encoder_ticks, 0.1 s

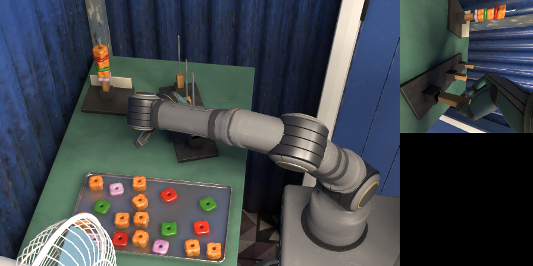R joints -50 34 -66 94 -23 80 47, 404 -136 890, -63 -24 -74, 35 -94 0, 5, tips 13 26 104, 13 49 105, 6 38 53. Torso joints 369. Base. Camera 260 753 1814, 10 -67 -74, -99 -14 0
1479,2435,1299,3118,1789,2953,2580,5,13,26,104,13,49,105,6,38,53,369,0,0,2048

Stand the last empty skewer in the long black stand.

1465,2435,1290,3135,1780,2941,2598,0,15,51,94,19,24,92,6,38,53,369,0,0,2048
